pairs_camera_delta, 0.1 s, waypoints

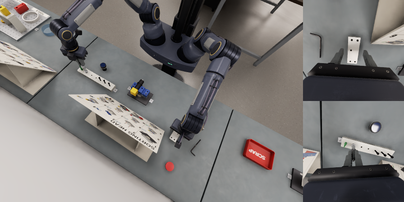R -404 -217 796, -9 38 92, 98 20 1, 8. L 142 174 755, -9 38 92, -82 -55 15, 62. Base. Camera 1648, 9 -39 -92

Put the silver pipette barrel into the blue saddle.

R: position x=+5 y=-14 z=-35 rotation rx=-0.5 ry=+0.3 rz=-0.2 grip=-8 | L: position x=+0 y=+0 z=+0 rotation rx=-0.2 ry=-0.1 rz=-0.1 | base forward=+0 left=+0 turn_left=+0.0
